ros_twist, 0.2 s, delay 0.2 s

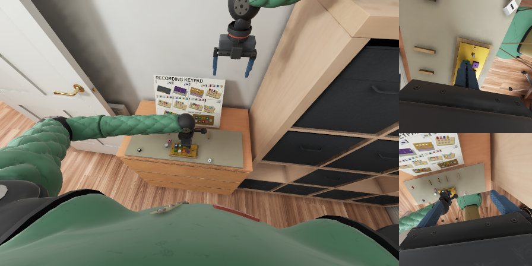R 637 -61 460, 0 0 -100, 0 -100 0, 110. L 521 108 65, 0 0 -100, -100 3 0, 3. Camera 134 8 803, 54 5 -84, 10 -100 0

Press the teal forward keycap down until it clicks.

right_twist: {linear: {x: 0.000, y: 0.000, z: 0.000}, angular: {x: 0.00, y: 0.00, z: 0.00}}
right_gripper: {position: 0.110}
left_twist: {linear: {x: 0.001, y: -0.003, z: -0.022}, angular: {x: 0.00, y: 0.00, z: 0.00}}
left_gripper: {position: 0.007}
